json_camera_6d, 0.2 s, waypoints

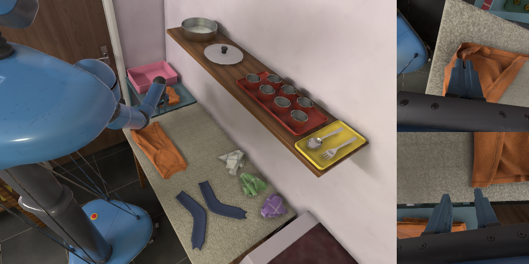R -240 -138 1480, -8 66 75, -76 45 -47, 37. L -415 -30 1415, 7 56 82, 76 -57 32, 3. Base. Camera 1147, 7 -66 -75
{"right": {"position": [-0.240, -0.138, 1.480], "rotation": [0.644, 0.607, -0.466, -0.762, 0.447, -0.470], "gripper": 0.037}, "left": {"position": [-0.415, -0.030, 1.415], "rotation": [-0.645, -0.603, 0.469, 0.761, -0.566, 0.318], "gripper": 0.003}, "base": [0.000, 0.000, 0.000]}

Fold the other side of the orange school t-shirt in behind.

{"right": {"position": [-0.239, -0.137, 1.480], "rotation": [0.649, 0.601, -0.466, -0.757, 0.451, -0.474], "gripper": 0.037}, "left": {"position": [-0.428, -0.025, 1.399], "rotation": [-0.646, -0.602, 0.470, 0.751, -0.611, 0.249], "gripper": 0.005}, "base": [0.000, 0.000, 0.000]}
